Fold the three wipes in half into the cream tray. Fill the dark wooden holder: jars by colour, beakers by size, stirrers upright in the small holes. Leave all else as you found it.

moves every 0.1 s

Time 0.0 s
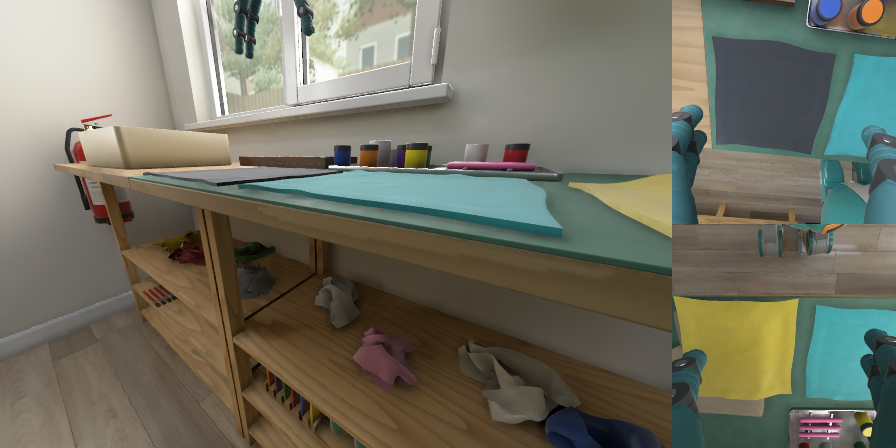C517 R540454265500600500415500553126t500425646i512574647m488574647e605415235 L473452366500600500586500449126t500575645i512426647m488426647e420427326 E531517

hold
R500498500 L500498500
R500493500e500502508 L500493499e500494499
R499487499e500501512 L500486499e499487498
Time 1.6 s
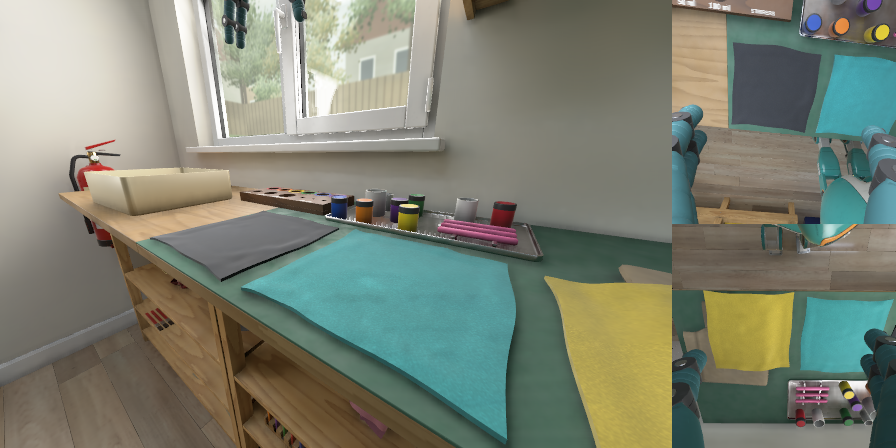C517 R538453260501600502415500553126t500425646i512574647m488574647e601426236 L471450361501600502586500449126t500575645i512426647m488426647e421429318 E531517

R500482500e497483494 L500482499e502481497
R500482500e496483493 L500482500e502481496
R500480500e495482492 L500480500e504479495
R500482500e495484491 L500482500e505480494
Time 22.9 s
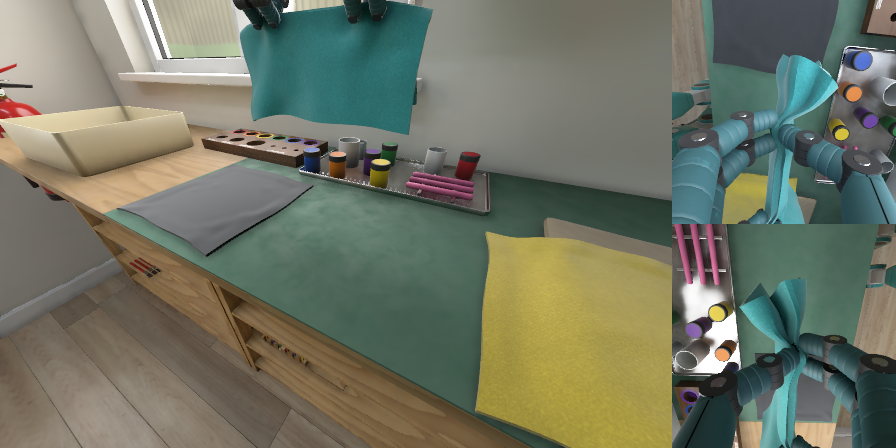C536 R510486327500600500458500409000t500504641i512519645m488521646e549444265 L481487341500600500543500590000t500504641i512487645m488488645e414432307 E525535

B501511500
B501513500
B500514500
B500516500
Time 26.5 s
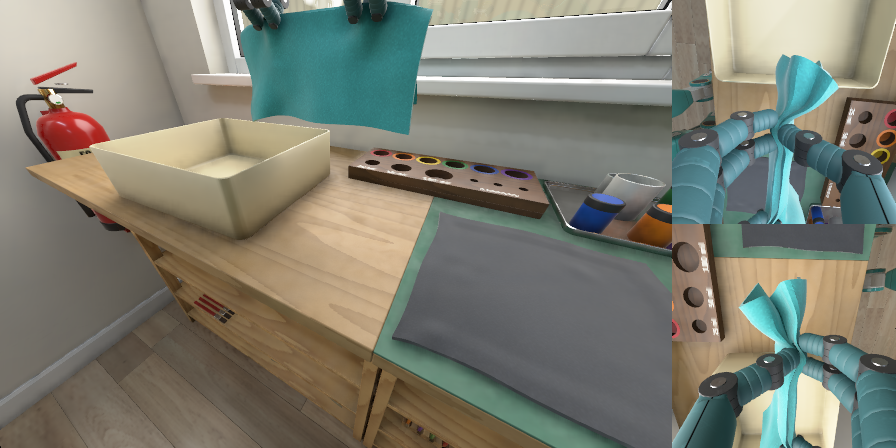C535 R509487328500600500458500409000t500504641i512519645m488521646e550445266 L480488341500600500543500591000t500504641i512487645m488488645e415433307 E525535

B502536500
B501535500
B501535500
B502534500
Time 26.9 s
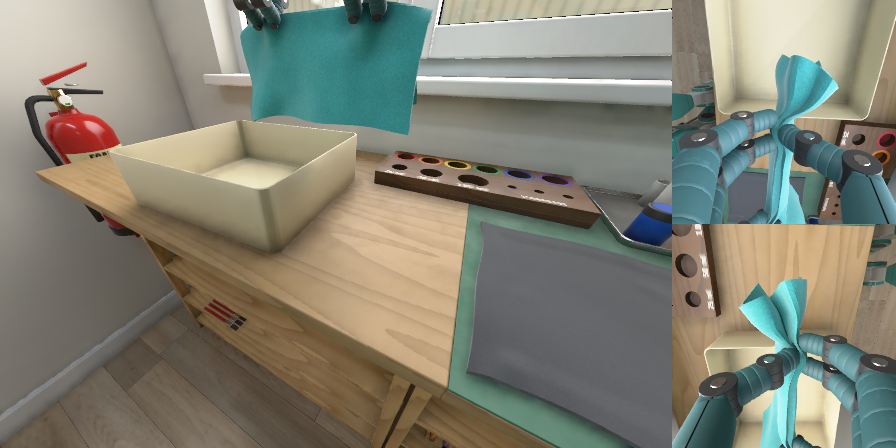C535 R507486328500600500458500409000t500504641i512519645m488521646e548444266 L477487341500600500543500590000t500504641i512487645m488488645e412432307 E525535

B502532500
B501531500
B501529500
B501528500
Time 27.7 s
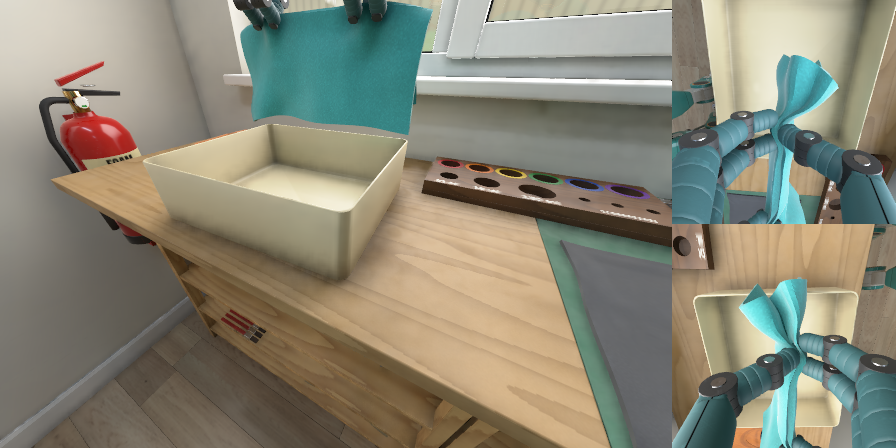C536 R508488326500600500458500409000t500504641i512519645m488521646e548445265 L478488340500600500542500591000t500504641i512487645m488488645e413433306 E525535

B501520500
B501518500
B500517500
B500515500
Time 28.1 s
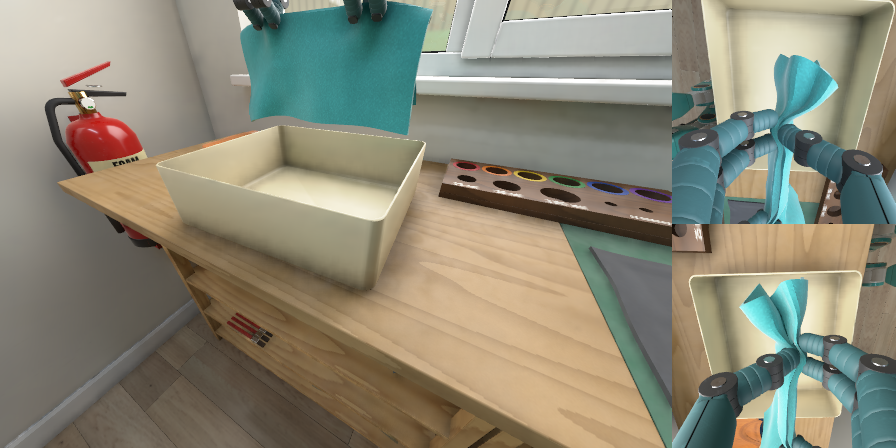C535 R507486326500600500458500409000t500504641i512519645m488521646e547444264 L478487340500600500543500591000t500504641i512487645m488488645e412432306 E525535

B501513500
B501512500
B501510500
B500508500
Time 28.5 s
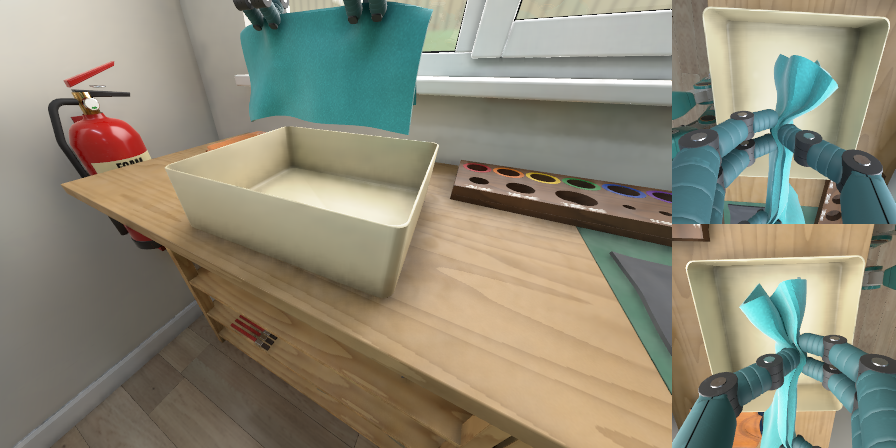C536 R508488327500600500458500409000t500504641i512519645m488521646e548445265 L479488341500600500543500590000t500504641i512487645m488488645e412433307 E525535

B500505501
B500503500
hold
hold
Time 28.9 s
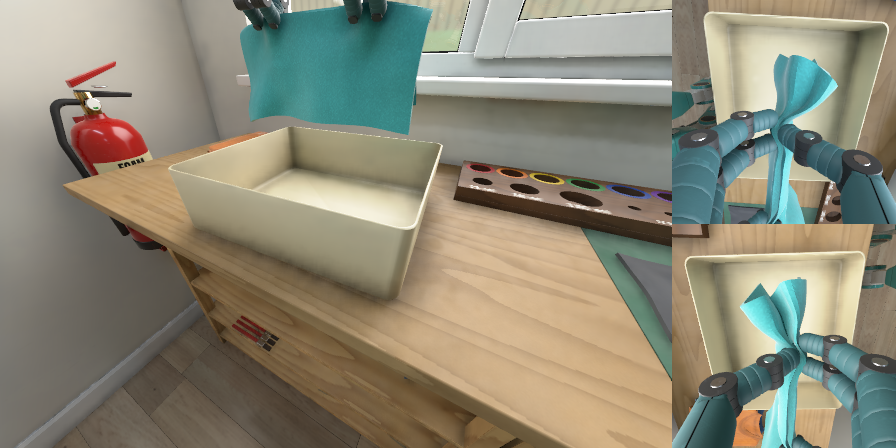C535 R512486330500600500457500410000t500504641i512519645m488521646e551444268 L483487344500600500544500590000t500504641i512487645m488488645e416432311 E525535

hold
hold
hold
R500500500 L500500500
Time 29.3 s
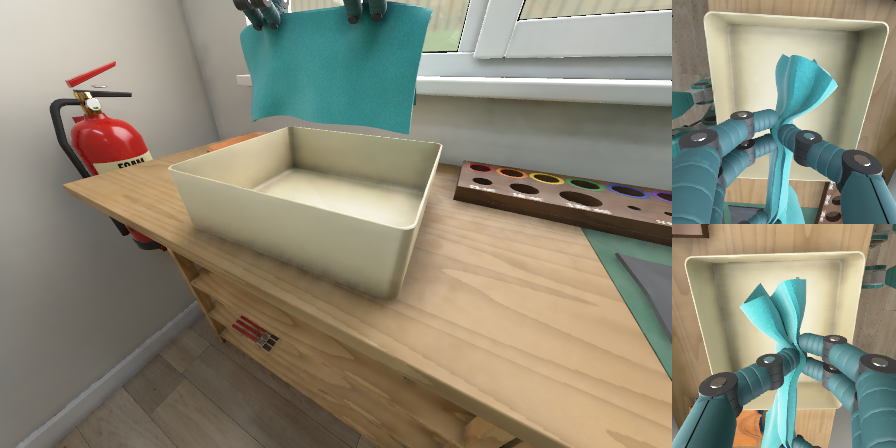C535 R512486330500600500457500410000t500504641i512519645m488521646e551444268 L483487344500600500544500590000t500504641i512487645m488488645e416432311 E525535

hold
hold
hold
hold
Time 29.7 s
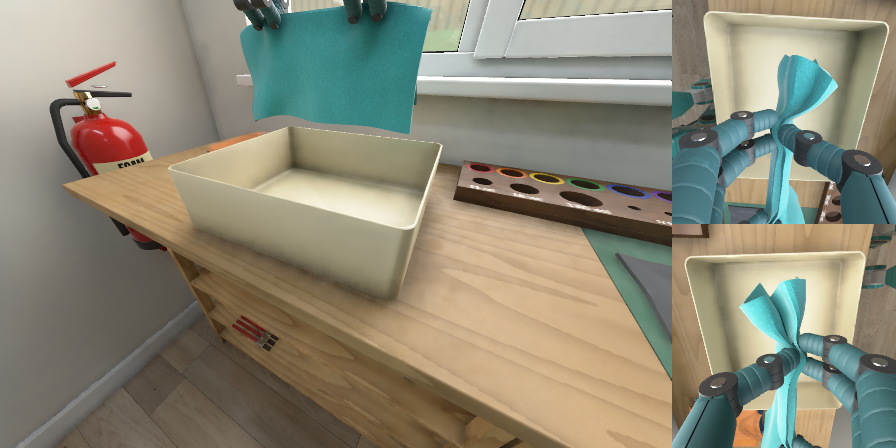C535 R512486330500600500457500410000t500504641i512519645m488521646e551444268 L483487344500600500544500590000t500504641i512487645m488488645e416432311 E525535

hold
hold
hold
hold
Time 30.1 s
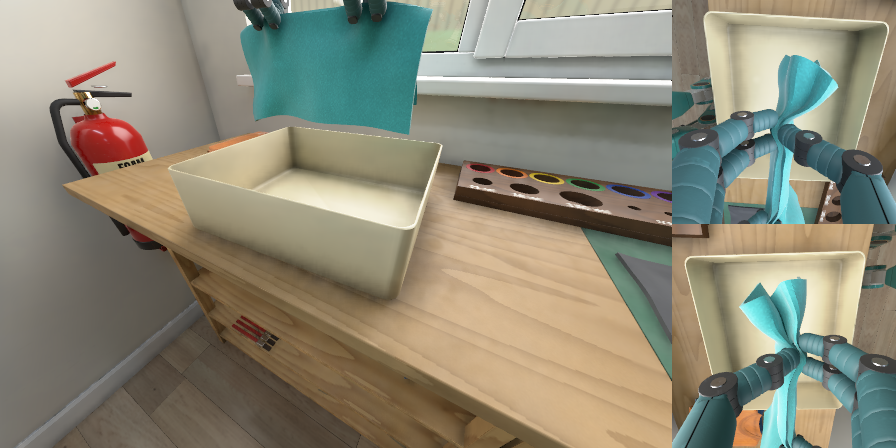C535 R512486330500600500457500410000t500504641i512519645m488521646e551444268 L483487344500600500544500590000t500504641i512487645m488488645e416432311 E525535

hold
hold
hold
hold
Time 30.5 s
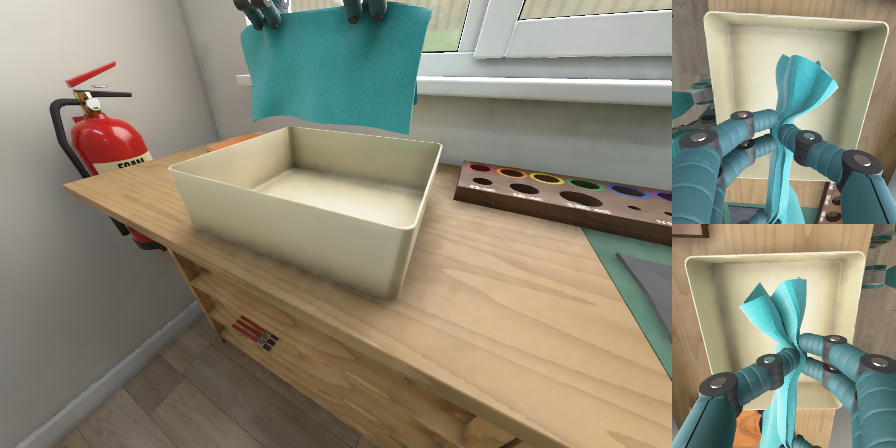C535 R512486330500600500457500410000t500504641i512519645m488521646e551444268 L483487344500600500544500590000t500504641i512487645m488488645e416432311 E525535

hold
hold
hold
hold
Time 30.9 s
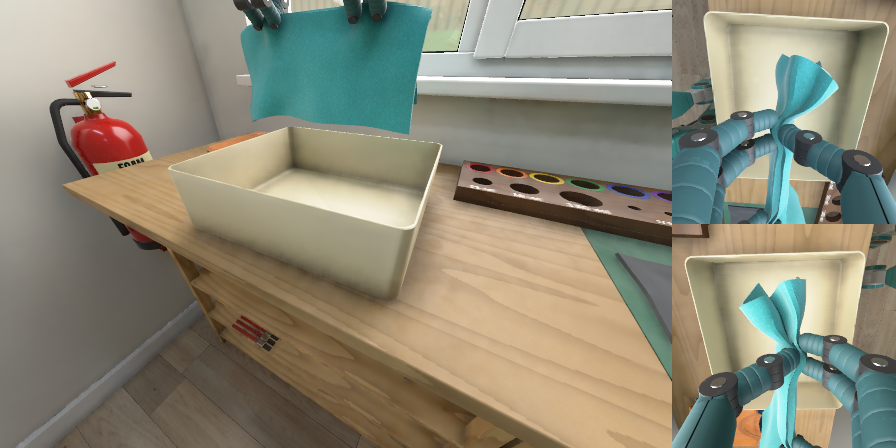C535 R512486330500600500457500410000t500504641i512519645m488521646e551444268 L483487344500600500544500590000t500504641i512487645m488488645e416432311 E525535

hold
hold
hold
hold
hold
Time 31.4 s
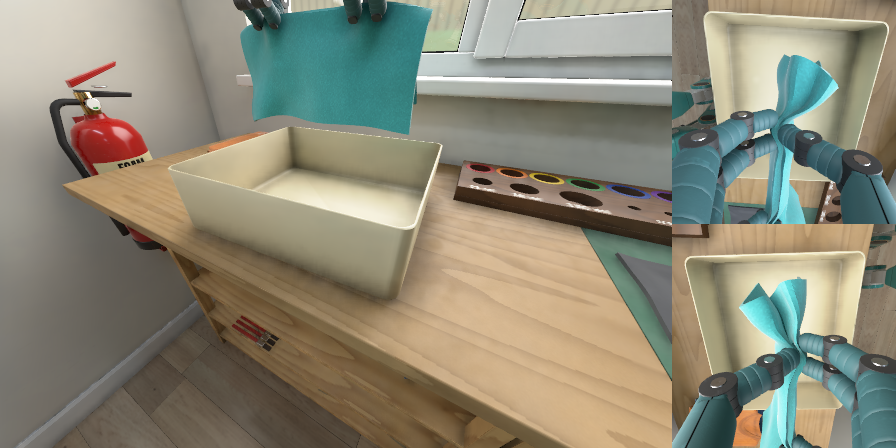C535 R512486330500600500457500410000t500504641i512519645m488521646e551444268 L483487344500600500544500590000t500504641i512487645m488488645e416432311 E525535

hold
R501501501501500500500 L500501502501500500500
R501502503502500499500 L501502504502500499500
R503504506503500498500 L502504506503500498500
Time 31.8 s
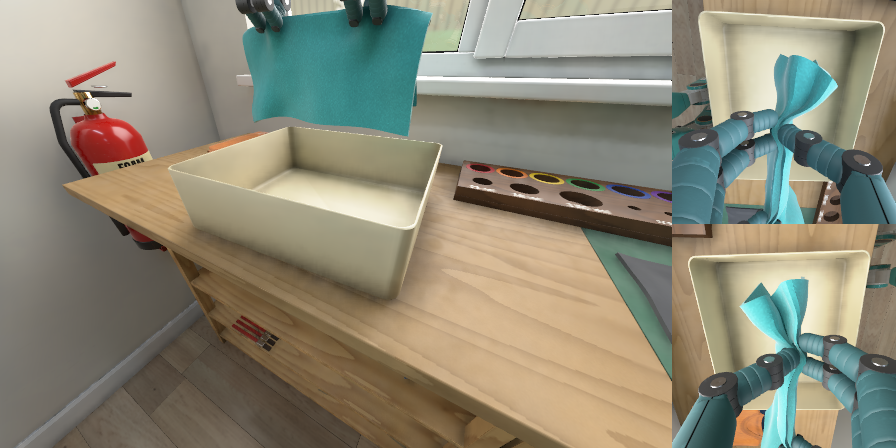C535 R513486331500600502457502410000t500504641i512519645m488521646e551444268 L484487345501600501544498590000t500504641i512487645m488488645e416432311 E525535

R503505509504500498500 L503505508504500498500
R505507512506500497500 L504507512506500497500
R506509515508500496500 L505509515508500497500
R506511517509500496500 L506511517509499496500
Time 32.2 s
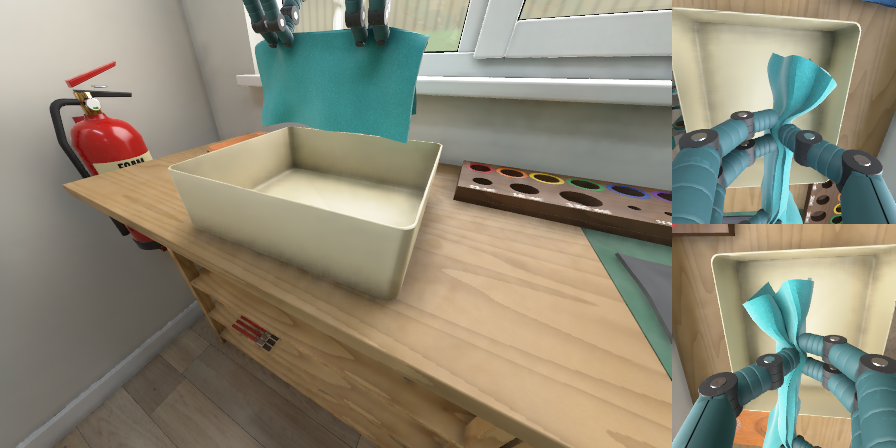C535 R515490337506599512457513411000t500504641i512519645m488521646e552445269 L486491351506599512543487589000t500504641i512487645m488488645e416433312 E525535

R506512518509500496500i500478491 L507512518509499495500
R507512518509500496500 L506512518509500495500t500478486
R506513517509499496500 L506513517509500496500
R505515515508499496500t500522484 L506515514508500497500
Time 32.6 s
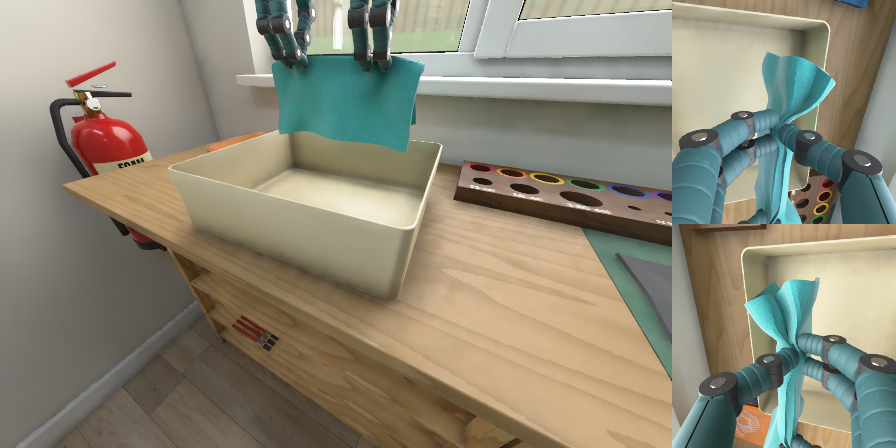C535 R518496345512596525459527413000t500503641i512519645m488520646e552448269 L489496359512596525542473587000t500504641i512488645m488488645e415436312 E525535

R505517512507500497500 L505517511506500497500
R503518509505500498500 L503519509505499497500
R502520507503500499500 L502521507
R501522504 L501523504502500499500
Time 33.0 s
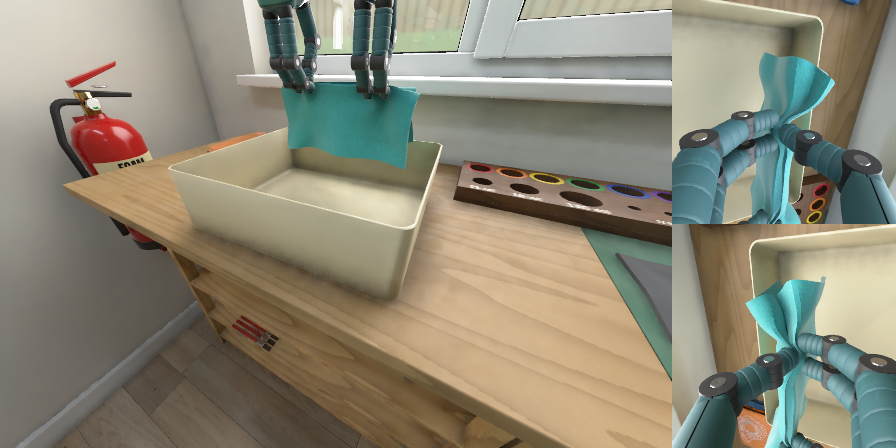C535 R520504349514594531459534415000t500503641i512519645m488520646e553452270 L490505363515594530540466585000t500504641i512488645m488488645e415440314 E525535

R501524502 L501523502
R501525501e501510501 L501524501500500500500e503506503
R500524501 L500524501
R500522501 L500522501
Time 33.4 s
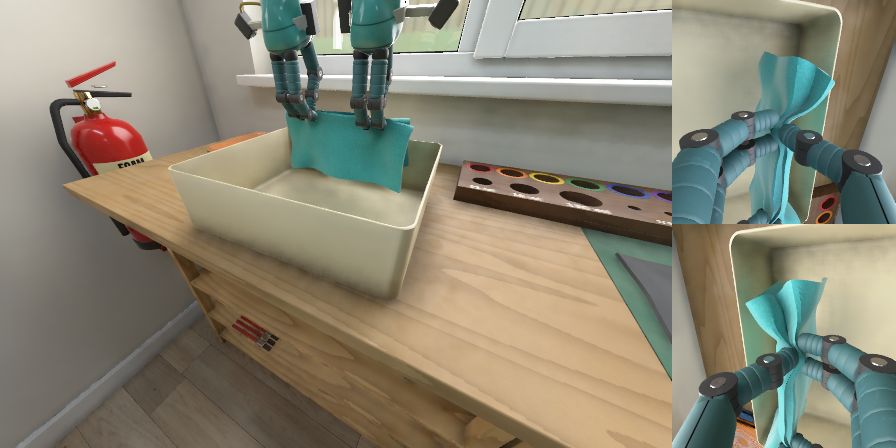C535 R520515349514594531460534415000t500503641i512519645m488520646e553457270 L491516363515594531540466585000t500504641i512488645m488488645e416443315 E525535

R500520501 L500520501
R501517500 L500517501
R501513500 L500513500
R500508500 L500508500
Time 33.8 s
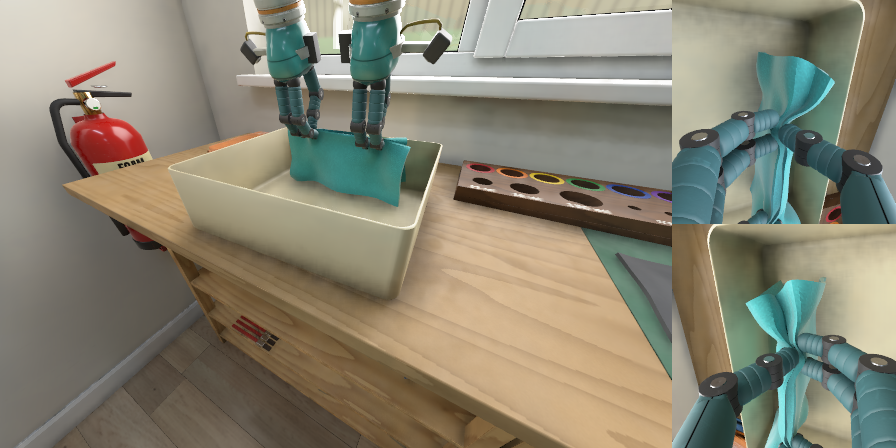C535 R520522350515594531459534415000t500503641i512519645m488520646e553462270 L491522363515594531540466585000t500504641i512488645m488488645e417447316 E525535

R500505500 L500505500
R500503500 L500503500
hold
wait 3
R500501499 L500500500
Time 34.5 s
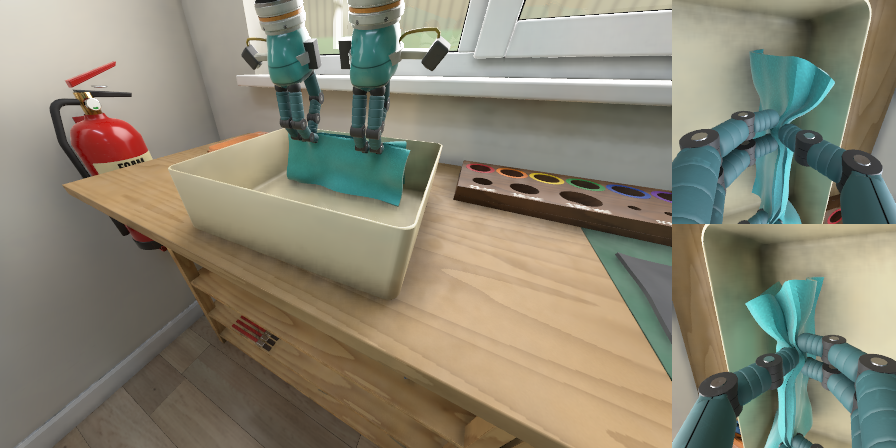C535 R520523350514594531459534415000t500503641i512519645m488520646e553463270 L491523363515594531540466585000t500504641i512488645m488488645e417448316 E525535

R499502499 L500502499
R499504497 L499504497
R498505495 L498505496
R497506493 L497506494
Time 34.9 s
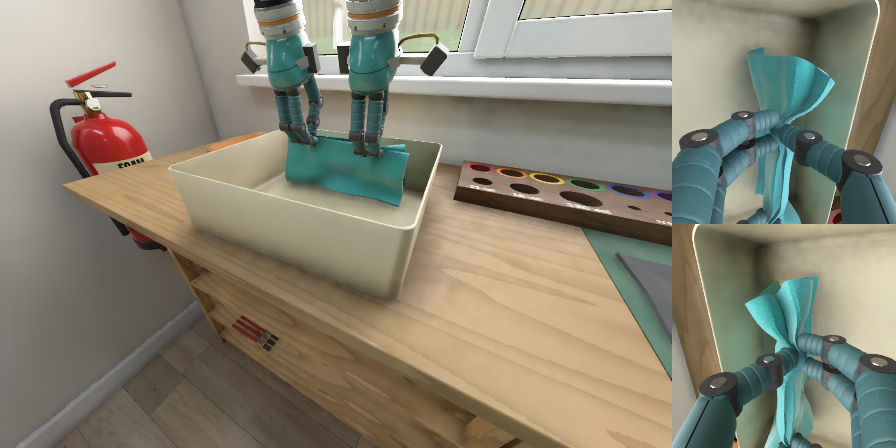C535 R519524348514594531459534415000t500503641i512519645m488520646e554463270 L490525362515594531541466585000t500504641i512488645m488488645e416448316 E525535

R496507492 L496507492
R497508491 L495508491
R497508491 L495507491
R496507490 L496507490
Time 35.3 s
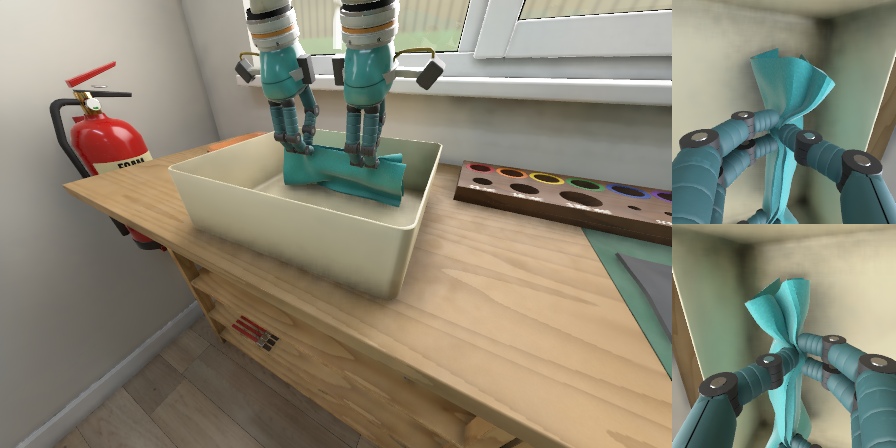C535 R518528345515594531459534415000t500503641i512519645m488520646e557465270 L489528359515594531540466585000t500504641i512488645m488488645e414449316 E525535

R495507490 L496507490
R495508490 L495508490
R495509490 L494509490
R495509489 L495509490
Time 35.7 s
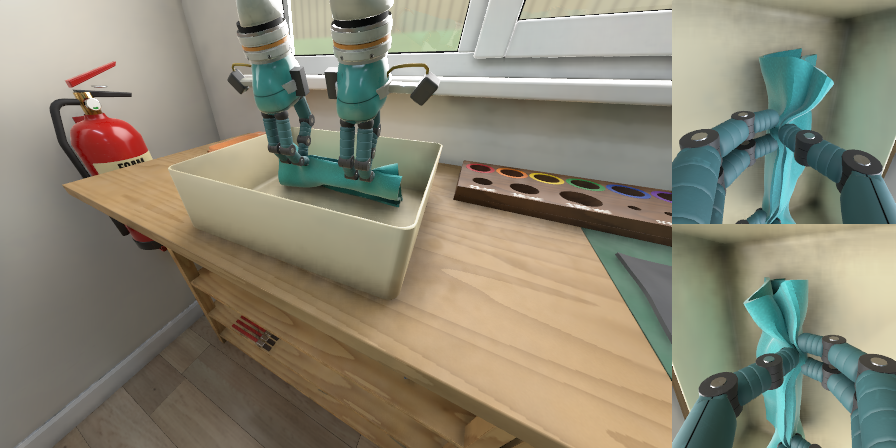C535 R516531340515594531459534415000t500503641i512519645m488520646e559466270 L486531354515594531540466585000t500504641i512488645m488488645e411450315 E525535

R495509489 L495509490
R496509489 L495509489e496499498
R495509489 L495509489
R495509489 L495508490
